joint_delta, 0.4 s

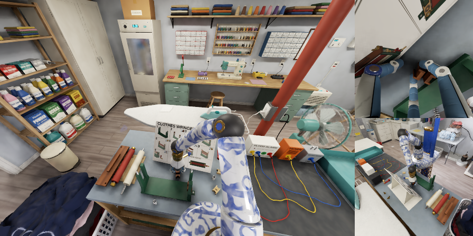R joints -3 49 35 113 -49 34 -119, 420 218 846, 0 0 -100, -98 -18 0, 36, tips 0 -34 147, 20 10 150, -19 10 151. Torso joints 590. Base. Camera 25 163 1625, 77 11 -63, 14 -99 0

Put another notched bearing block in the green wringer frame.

R504495505501504504497484t500500500i491498499m509497499
